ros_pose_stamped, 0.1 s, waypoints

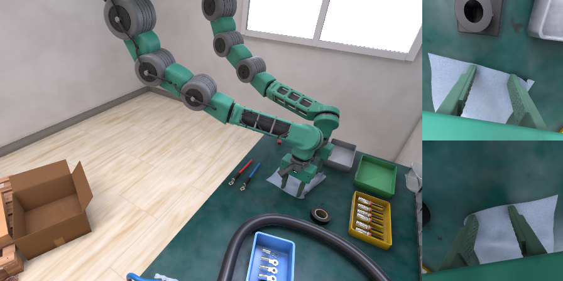R 559 -54 775, 0 0 -100, -100 10 0, 51. L 573 119 775, 0 0 -100, 100 -10 0, 54. Base. Camera 677 -754 1439, -47 67 -57, 81 59 3
right_pose: {position: {x: 0.5589, y: -0.0541, z: 0.7755}, orientation: {x: -0.671, y: 0.741, z: 0.000, w: 0.001}}
right_gripper: {position: 0.0513}
left_pose: {position: {x: 0.5731, y: 0.1185, z: 0.7749}, orientation: {x: -0.741, y: -0.672, z: 0.001, w: 0.000}}
left_gripper: {position: 0.0536}
base: {forward: 0.0000, left: 0.0000, turn_left: 0.000}

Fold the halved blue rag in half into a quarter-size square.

right_pose: {position: {x: 0.5575, y: -0.0547, z: 0.7716}, orientation: {x: -0.671, y: 0.741, z: 0.001, w: -0.002}}
right_gripper: {position: 0.0522}
left_pose: {position: {x: 0.5724, y: 0.1186, z: 0.7716}, orientation: {x: -0.741, y: -0.672, z: 0.001, w: 0.001}}
left_gripper: {position: 0.0540}
base: {forward: 0.0000, left: 0.0001, turn_left: 0.000}
